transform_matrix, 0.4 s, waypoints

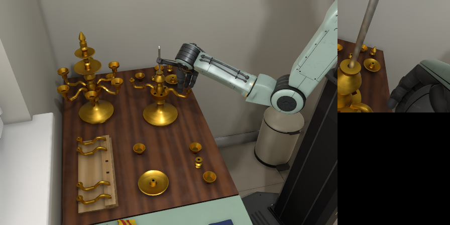R 316 -452 187, 9 -8 -99, -67 -74 0, 21, tips 20 36 148, 27 76 150, 5 76 150, -16 78 145. Base. Camera 818 476 1009, -32 -66 -68, -90 43 0
matrix: 0.738 -0.669 0.087 0.316 -0.664 -0.743 -0.078 -0.452 0.117 0.000 -0.993 0.187; gripper: 0.021; thumb: 0.020 0.036 0.148; index: 0.027 0.076 0.150; middle: 0.005 0.076 0.150; ring: -0.016 0.078 0.145
base: 0.000 0.000 0.000

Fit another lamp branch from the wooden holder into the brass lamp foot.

matrix: 0.736 -0.671 0.088 0.317 -0.666 -0.741 -0.077 -0.453 0.117 -0.002 -0.993 0.186; gripper: 0.023; thumb: 0.019 0.035 0.148; index: 0.027 0.078 0.150; middle: 0.005 0.077 0.150
